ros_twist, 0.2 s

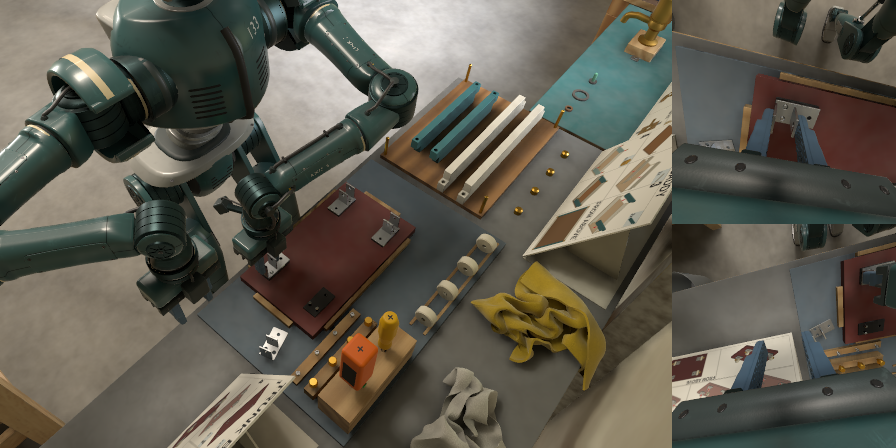R 336 -304 199, 0 0 -100, -2 100 0, 44. L 299 -118 69, -1 0 -100, -2 100 0, 28. Base. Camera 754 -457 963, -37 45 -81, 75 66 2

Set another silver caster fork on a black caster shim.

right_twist: {linear: {x: 0.000, y: 0.000, z: 0.000}, angular: {x: 0.00, y: 0.00, z: 0.00}}
right_gripper: {position: 0.044}
left_twist: {linear: {x: 0.000, y: 0.000, z: -0.016}, angular: {x: 0.00, y: 0.00, z: 0.00}}
left_gripper: {position: 0.040}
cmd_vel: {linear: {x: 0.000, y: 0.000}, angular: {z: 0.00}}
